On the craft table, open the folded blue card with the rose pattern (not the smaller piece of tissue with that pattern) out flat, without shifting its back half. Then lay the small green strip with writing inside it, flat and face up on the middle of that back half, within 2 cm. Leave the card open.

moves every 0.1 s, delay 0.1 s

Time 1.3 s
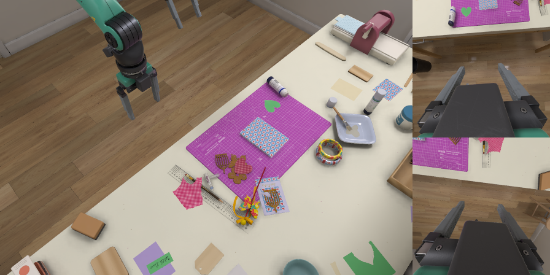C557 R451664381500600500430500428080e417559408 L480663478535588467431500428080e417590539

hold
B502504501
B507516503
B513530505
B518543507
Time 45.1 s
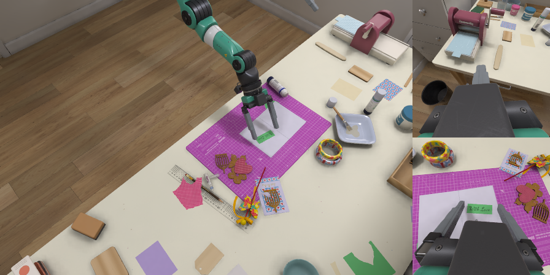C557 R545710393535573441414500449080e484651474 L613692541569557455454487412000e515664593

R485466519490500494500
R488477514491500495500
R493488508
hold
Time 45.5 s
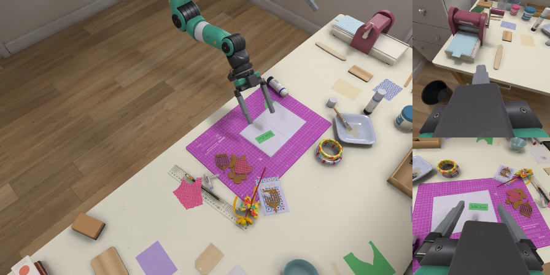C557 R540697399540563433414500449080e475662486 L613692541569557455454487412000e515664593

hold
hold
hold
hold
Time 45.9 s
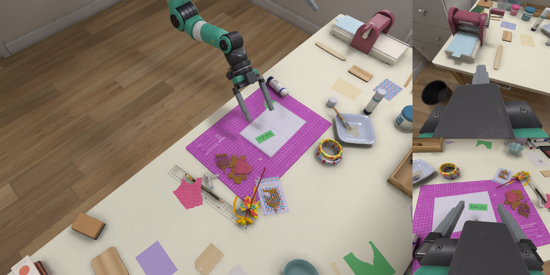C557 R539696400540561432414500449080e474662487 L613692541569557455454487412000e515664593

hold
hold
hold
hold
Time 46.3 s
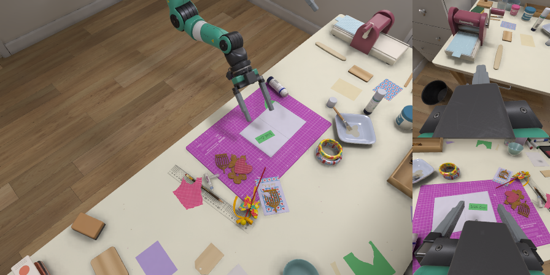C557 R539696400540561432414500449080e474662487 L613692541569557455454487412000e515664593

hold
hold
hold
hold
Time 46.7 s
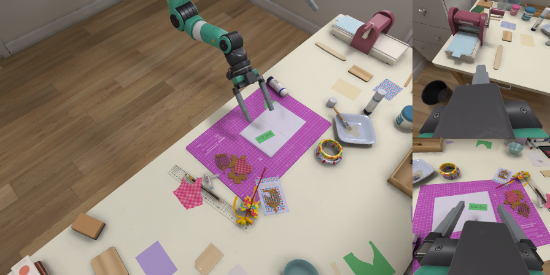C557 R539696400540561432414500449080e474662487 L613692541569557455454487412000e515664593

done
